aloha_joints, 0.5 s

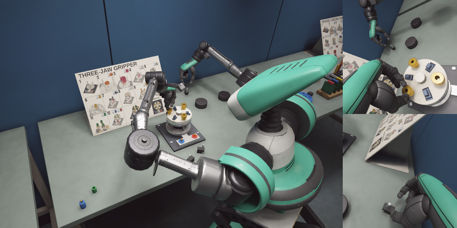R joints 96 36 -50 32 93 -91 -51, 667 -335 78, -16 13 -98, 64 77 0, 17, tips 15 24 125, 15 69 125, 6 44 74, -10 40 66, -22 39 59. L joints 121 33 -91 91 114 -62 -15, 532 -15 156, 0 0 -100, -29 96 0, 16, tips 17 -29 124, 24 -57 124, 7 -63 124, -10 -43 56, -22 -41 51. Torso joints 164. Base. Camera -62 700 840, 49 -61 -62, -77 -64 2
[2.105, 0.571, -1.591, 1.596, 1.988, -1.079, -0.265, 0.17, 0.017, -0.029, 0.124, 0.024, -0.057, 0.124, 0.007, -0.063, 0.124, -0.010, -0.043, 0.056, -0.022, -0.041, 0.051, 1.671, 0.623, -0.865, 0.566, 1.618, -1.588, -0.891, 0.18, 0.015, 0.024, 0.125, 0.015, 0.069, 0.125, 0.006, 0.044, 0.074, -0.010, 0.040, 0.066, -0.022, 0.039, 0.059, 0.164, 0.000, 0.000, 0.000]

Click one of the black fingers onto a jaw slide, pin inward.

[2.137, 0.582, -1.613, 1.635, 1.933, -1.049, -0.120, 0.35, 0.016, -0.022, 0.125, 0.024, -0.070, 0.125, 0.007, -0.071, 0.125, -0.010, -0.041, 0.062, -0.021, -0.039, 0.055, 1.670, 0.624, -0.865, 0.567, 1.618, -1.587, -0.891, 0.18, 0.015, 0.024, 0.124, 0.015, 0.069, 0.125, 0.006, 0.044, 0.075, -0.009, 0.040, 0.066, -0.021, 0.040, 0.059, 0.164, 0.000, 0.000, 0.000]
